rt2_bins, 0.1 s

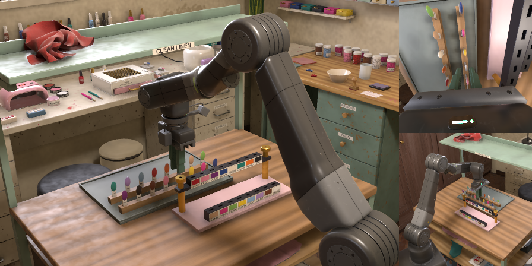R 611 188 85, 1 0 -100, -96 -29 -1, 19. Base. Camera -573 523 706, 87 -29 -39, -33 -94 -3

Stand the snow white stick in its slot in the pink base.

0 129 128 121 128 128 128 210 128 128 128
